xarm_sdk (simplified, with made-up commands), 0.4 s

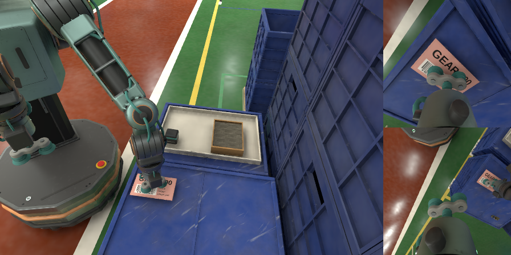R 511 12 760, 0 0 -100, 0 100 0, 40. L 589 230 536, 1 0 -100, 24 97 0, 0. Camera 950 86 1137, -58 44 -69, 59 81 3
right.set_servo_cartesian([511.2, 11.9, 759.5, 180.0, -0.1, -180.0])
right.set_gripper_position(850)
left.set_servo_cartesian([589.1, 230.1, 535.5, -179.9, 0.5, 166.2])
left.set_gripper_position(0)

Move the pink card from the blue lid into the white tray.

right.set_servo_cartesian([510.9, 12.2, 759.9, 180.0, 0.0, -180.0])
left.set_servo_cartesian([542.8, 286.6, 572.4, -179.9, 0.5, 166.2])
